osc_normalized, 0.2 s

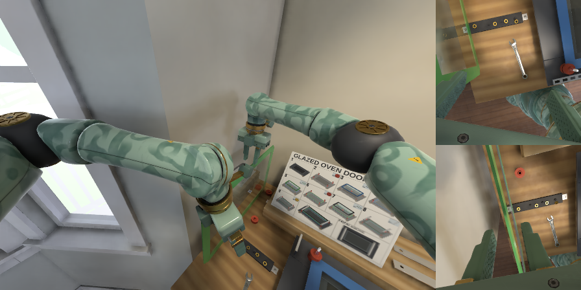R 607 -130 381, -3 2 -100, -65 -76 0, 32. L 335 -25 371, 11 -23 -97, -91 -41 -1, 100. Base. Head 0 30. Camera 129 0 721, 87 0 -50, 0 -100 0

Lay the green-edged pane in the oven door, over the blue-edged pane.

[0.004, 0.004, -0.028, 0.000, 0.000, 0.000, 0.41, 0.000, 0.000, 0.000, 0.000, 0.000, 0.000, -0.82, 0.000, 0.000, 0.000, 0.000, 0.000]
